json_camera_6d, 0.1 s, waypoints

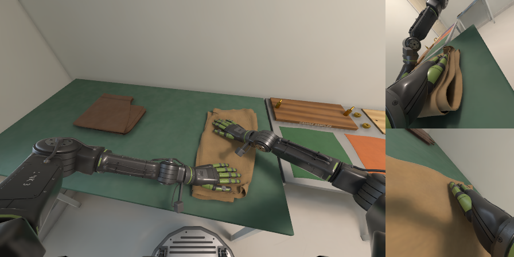R 161 58 733, -19 45 87, -54 -79 30, 30, tips 56 104 75, 27 144 96, 4 154 102, -17 145 98, -40 122 85. L 87 232 588, 35 58 74, -93 32 18, 28, tips 51 -105 74, 27 -144 97, 4 -154 102, -18 -145 97, -40 -123 85. Base. Head 0 48. Camera 1308, 0 -67 -74
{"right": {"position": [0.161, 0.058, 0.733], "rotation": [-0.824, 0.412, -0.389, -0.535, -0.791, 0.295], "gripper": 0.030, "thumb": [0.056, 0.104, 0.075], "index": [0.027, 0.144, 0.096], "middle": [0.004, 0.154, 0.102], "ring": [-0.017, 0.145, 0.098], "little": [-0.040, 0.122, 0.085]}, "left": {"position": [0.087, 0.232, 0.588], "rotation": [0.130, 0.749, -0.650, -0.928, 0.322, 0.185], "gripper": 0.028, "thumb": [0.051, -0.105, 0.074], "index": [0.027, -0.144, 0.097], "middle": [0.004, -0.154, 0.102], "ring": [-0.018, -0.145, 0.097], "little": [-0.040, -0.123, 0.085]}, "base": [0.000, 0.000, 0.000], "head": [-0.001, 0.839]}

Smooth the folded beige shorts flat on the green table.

{"right": {"position": [0.164, 0.045, 0.749], "rotation": [-0.831, 0.407, -0.380, -0.526, -0.797, 0.296], "gripper": 0.028, "thumb": [0.055, 0.104, 0.074], "index": [0.027, 0.143, 0.096], "middle": [0.005, 0.153, 0.102], "ring": [-0.017, 0.144, 0.098], "little": [-0.040, 0.122, 0.085]}, "left": {"position": [0.085, 0.237, 0.592], "rotation": [0.126, 0.750, -0.649, -0.943, 0.294, 0.157], "gripper": 0.014, "thumb": [0.050, -0.105, 0.074], "index": [0.027, -0.142, 0.098], "middle": [0.007, -0.144, 0.112], "ring": [-0.018, -0.144, 0.098], "little": [-0.040, -0.123, 0.085]}, "base": [0.000, 0.000, 0.000], "head": [0.007, 0.837]}
